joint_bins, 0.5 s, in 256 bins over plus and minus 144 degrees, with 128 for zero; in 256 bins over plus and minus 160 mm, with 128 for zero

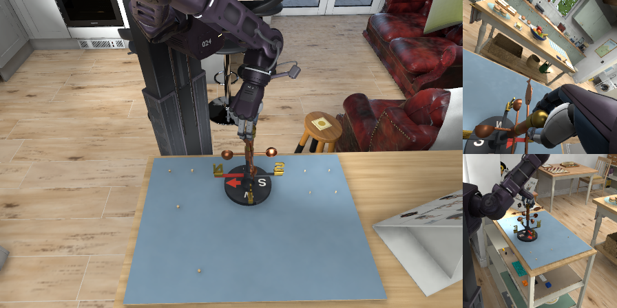R joints 136 29 -146 121 93 -80 148, 438 -222 235, 0 0 -100, 24 -97 0, 18, tips 12 23 104, 20 55 105, 5 53 105, -8 36 47, -18 35 43. Torso joints 767. Base. Camera 732 -639 721, -43 51 -74, 77 64 -1

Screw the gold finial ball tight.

131 147 128 140 102 139 92 106 126 116 130 129 138 129 128 140 129 128 127 131 128 127 130 128 128 128 128
